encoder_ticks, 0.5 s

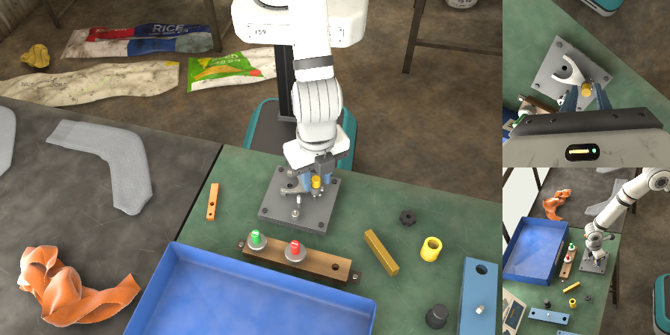R joints -17 44 97 0 40 -17, 606 162 60, 0 0 -100, -55 83 0, 32. Torso joints 531. Camera 1109 231 792, -56 -22 -80, -22 97 -12
1859,2544,3148,2045,2498,1858,32,531

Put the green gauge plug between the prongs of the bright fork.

1897,2532,3067,2046,2591,1895,32,531
